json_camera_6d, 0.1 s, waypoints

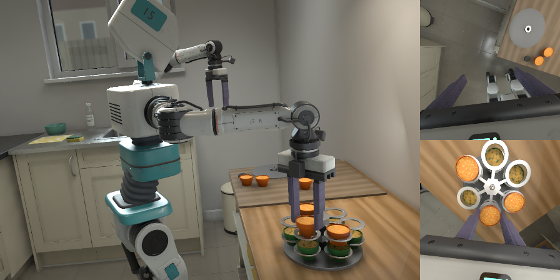R 236 195 874, 8 97 22, 66 11 -74, 53. L 39 -160 1651, 9 97 22, 47 15 -87, 128. Base. Camera 1373, -8 -97 -22
{"right": {"position": [0.236, 0.195, 0.874], "rotation": [0.746, -0.208, 0.633, 0.661, 0.110, -0.743], "gripper": 0.053}, "left": {"position": [0.039, -0.160, 1.651], "rotation": [0.879, -0.177, 0.443, 0.470, 0.154, -0.869], "gripper": 0.128}, "base": [0.000, 0.000, 0.000]}

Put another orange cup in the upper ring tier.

{"right": {"position": [0.238, 0.213, 0.878], "rotation": [0.735, -0.211, 0.645, 0.673, 0.106, -0.732], "gripper": 0.050}, "left": {"position": [0.039, -0.159, 1.651], "rotation": [0.879, -0.177, 0.443, 0.470, 0.154, -0.869], "gripper": 0.128}, "base": [0.000, 0.000, 0.000]}
